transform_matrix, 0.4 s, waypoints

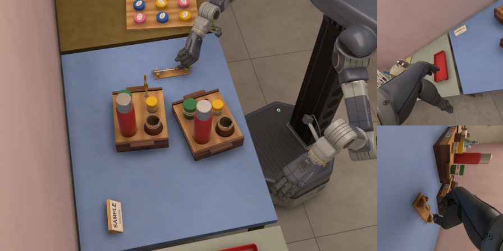R 477 -267 60, 72 -23 -65, 31 95 0, 11, tips 16 28 123, 16 65 124, 7 43 73, -10 41 65, -21 39 59. L 485 461 262, 0 0 -100, -100 0 0, 96, tips 15 12 123, 21 -106 124, 4 -106 125, -13 -107 122, -28 -104 102. Base. Camera 1120 920 1657, -28 -47 -84, -87 49 1
right matrix: -0.621 0.307 0.721 0.477 0.202 0.952 -0.232 -0.267 -0.757 0.002 -0.653 0.060; gripper: 0.011; thumb: 0.016 0.028 0.123; index: 0.016 0.065 0.124; middle: 0.007 0.043 0.073; ring: -0.010 0.041 0.065; little: -0.021 0.039 0.059
left matrix: 0.001 -1.000 -0.003 0.485 -1.000 -0.001 -0.001 0.461 0.001 0.003 -1.000 0.262; gripper: 0.096; thumb: 0.015 0.012 0.123; index: 0.021 -0.106 0.124; middle: 0.004 -0.106 0.125; ring: -0.013 -0.107 0.122; little: -0.028 -0.104 0.102
base: 0.000 0.000 0.000

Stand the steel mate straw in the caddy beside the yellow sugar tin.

right matrix: -0.623 0.308 0.719 0.478 0.202 0.951 -0.232 -0.267 -0.756 0.000 -0.655 0.057; gripper: 0.015; thumb: 0.015 0.025 0.124; index: 0.015 0.067 0.125; middle: 0.007 0.044 0.073
left matrix: 0.001 -1.000 -0.003 0.486 -1.000 -0.001 -0.002 0.461 0.002 0.003 -1.000 0.261
